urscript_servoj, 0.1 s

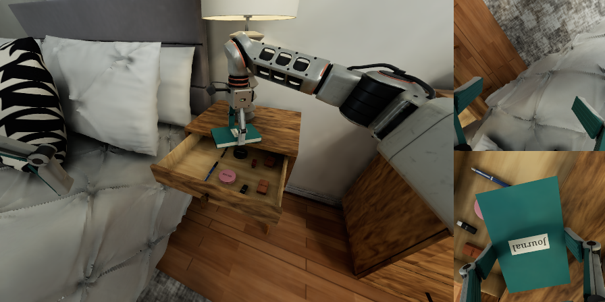R joints 144 28 -83 64 -133 125 -90, 819 -257 135, 0 0 -100, 99 -12 0, 109. L joints 169 42 -89 110 164 -127 116, 583 208 269, 0 0 -100, 0 100 0, 144. Torso joints 12. Camera 365 -33 452, 72 -30 -62, -38 -92 0
servoj([2.5187, 0.4878, -1.4567, 1.1254, -2.3211, 2.1752, -1.5666]) # right
rq_move(61) # right
servoj([2.9542, 0.7315, -1.5569, 1.9251, 2.8591, -2.2104, 2.0325]) # left
rq_move(0) # left
set_torso([0.012])

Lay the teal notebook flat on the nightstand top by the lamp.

servoj([2.5113, 0.5676, -1.4408, 1.1553, -2.3449, 2.1950, -1.4031]) # right
rq_move(75) # right
servoj([2.9543, 0.7319, -1.5573, 1.9260, 2.8589, -2.2105, 2.0329]) # left
